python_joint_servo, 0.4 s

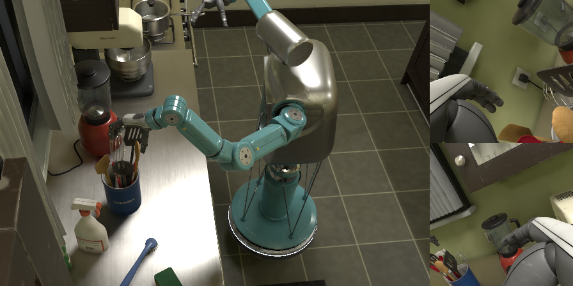R joints 128 55 -61 126 -86 63 -63, 377 -63 454, 7 91 -41, 100 -8 1, 96, tips 15 -12 123, 21 106 124, 4 106 125. L joints 112 50 -49 63 69 -88 -20, 611 450 366, 28 19 -94, -91 37 -20, 86, tips 15 4 125, 21 -97 126, 4 -98 125. Torso joints 274. Camera 371 1500 1592, -2 -65 -76, -100 -2 4
right.servo_j([2.242, 0.961, -1.057, 2.194, -1.498, 1.094, -1.098])
right.gripper.move(0.096)
right.move_thumb(0.015, -0.012, 0.123)
right.move_index(0.021, 0.106, 0.124)
right.move_middle(0.004, 0.106, 0.125)
left.servo_j([1.960, 0.881, -0.858, 1.092, 1.211, -1.535, -0.350])
left.gripper.move(0.086)
left.move_thumb(0.015, 0.004, 0.125)
left.move_index(0.021, -0.097, 0.126)
left.move_middle(0.004, -0.098, 0.125)
torso.move(0.274)

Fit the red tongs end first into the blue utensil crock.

right.servo_j([2.240, 0.962, -1.057, 2.195, -1.498, 1.094, -1.098])
left.servo_j([2.109, 0.902, -0.829, 1.058, 1.211, -1.697, -0.397])
left.gripper.move(0.087)
left.move_index(0.021, -0.097, 0.125)
left.move_middle(0.004, -0.097, 0.126)
